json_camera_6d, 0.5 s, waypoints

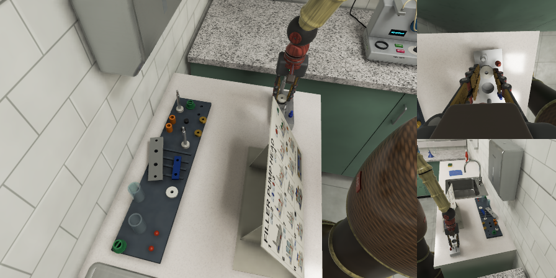R 274 -161 998, 4 52 86, 98 16 -14, 35. Base. Camera 779, -1 -59 -81
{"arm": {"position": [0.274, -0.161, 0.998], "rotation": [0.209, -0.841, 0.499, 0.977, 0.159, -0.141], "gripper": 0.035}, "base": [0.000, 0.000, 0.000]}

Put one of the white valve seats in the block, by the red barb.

{"arm": {"position": [0.273, -0.161, 0.999], "rotation": [0.210, -0.842, 0.498, 0.977, 0.160, -0.141], "gripper": 0.030}, "base": [0.000, 0.000, 0.000]}
